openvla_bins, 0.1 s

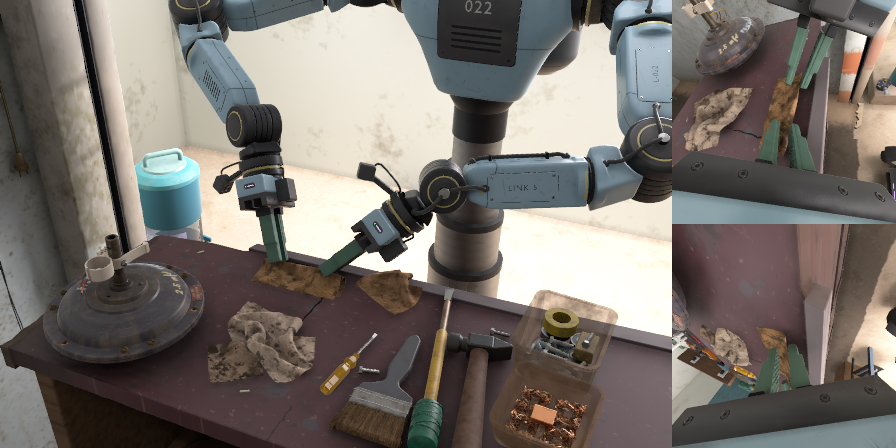R -92 48 1100, 18 98 -7, 32 1 95, 14. L -8 65 1067, -78 58 25, 29 -1 96, 14. Camera 635, -1 -86 -52

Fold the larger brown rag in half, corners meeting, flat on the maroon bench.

128 123 128 128 128 128 93 130 124 127 128 128 128 93
